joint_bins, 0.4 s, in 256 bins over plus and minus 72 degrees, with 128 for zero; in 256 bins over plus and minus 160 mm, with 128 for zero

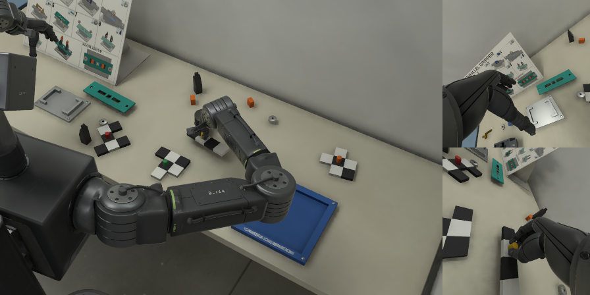R joints 72 55 -82 104 73 -48 8, 539 -173 51, 0 0 -100, 74 68 0, 6, tips 12 31 104, 20 50 105, 5 49 105, -8 34 52, -18 33 46. L joints 104 69 -83 118 76 -81 50, 497 275 257, 0 0 -100, -100 0 0, 81, tips 13 10 103, 18 -89 104, 3 -90 105, -11 -90 102, -24 -88 86. Torso joints 656. Base. Camera -346 -572 1110, 61 24 -75, 37 -93 0

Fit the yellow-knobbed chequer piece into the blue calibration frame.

128 128 128 128 128 127 129 0 128 128 128 128 128 128 128 128 128 128 128 126 128 128 127 128 128 128 128 128 128 128 255 128 128 128 128 128 128 128 128 128 128 128 128 128 128 128 128 128 128 128
